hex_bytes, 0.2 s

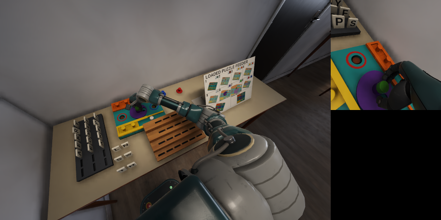R -179 618 458, 2 100 1, -74 1 67, 39, tips 16 20 125, 24 75 125, 7 74 125, -10 40 61, -21 39 56. Base. Head -34 54. Camera 695, 0 82 58, 100 0 0

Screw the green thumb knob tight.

80480280180D80A3799668008008007F07F77FC8008008008017FF8147FC7FD81E800800800800800
